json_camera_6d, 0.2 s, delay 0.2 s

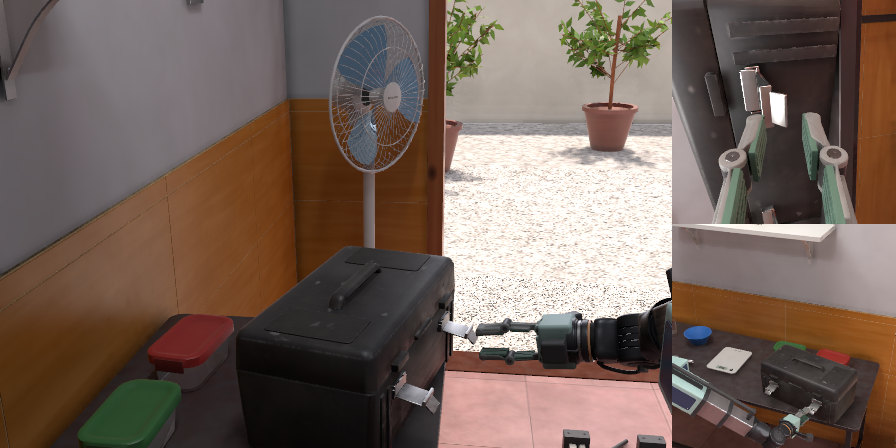R 242 187 1233, -90 7 43, 18 96 23, 29. Base. Camera 625, -3 -95 -30
{"arm": {"position": [0.242, 0.187, 1.233], "rotation": [0.393, -0.281, 0.876, 0.182, 0.957, 0.226], "gripper": 0.029}, "base": [0.000, 0.000, 0.000]}

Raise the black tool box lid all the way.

{"arm": {"position": [0.196, 0.161, 1.158], "rotation": [0.393, -0.282, 0.875, 0.036, 0.956, 0.292], "gripper": 0.029}, "base": [0.000, 0.000, 0.000]}
